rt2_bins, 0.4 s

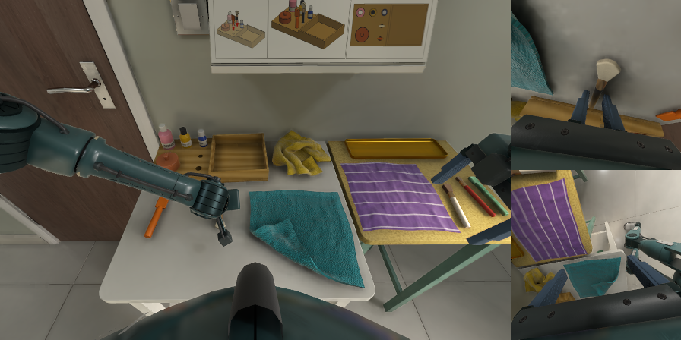R 348 -354 206, 9 17 -98, -100 0 -9, 110. L 491 98 19, 56 5 -83, -10 99 0, 25. Base. Head 0 46. Camera 110 0 540, 70 0 -72, 0 -100 0

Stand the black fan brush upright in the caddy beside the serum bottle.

0 128 128 128 128 128 128 0 130 128 125 128 128 128 237 128 128 128 128 128
